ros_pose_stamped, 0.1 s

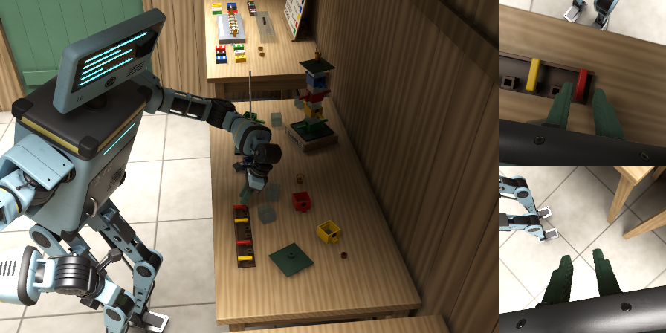R 351 -393 975, 5 44 -90, 99 -14 -1, 27. L 466 218 829, -38 -17 -91, -41 91 -1, 27. Base. Camera 928 -985 1968, -27 74 -61, 94 33 -1
right_pose: {position: {x: 0.3511, y: -0.3935, z: 0.9748}, orientation: {x: -0.734, y: -0.640, z: -0.169, w: 0.152}}
right_gripper: {position: 0.0268}
left_pose: {position: {x: 0.4661, y: 0.2180, z: 0.8293}, orientation: {x: 0.203, y: -0.956, z: 0.047, w: 0.207}}
left_gripper: {position: 0.0268}
base: {forward: 0.0000, left: 0.0000, turn_left: 0.000}

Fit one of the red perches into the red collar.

right_pose: {position: {x: 0.3510, y: -0.3936, z: 0.9750}, orientation: {x: -0.734, y: -0.640, z: -0.169, w: 0.152}}
left_pose: {position: {x: 0.4658, y: 0.2180, z: 0.8275}, orientation: {x: 0.205, y: -0.956, z: 0.048, w: 0.205}}
base: {forward: 0.0001, left: 0.0000, turn_left: 0.000}
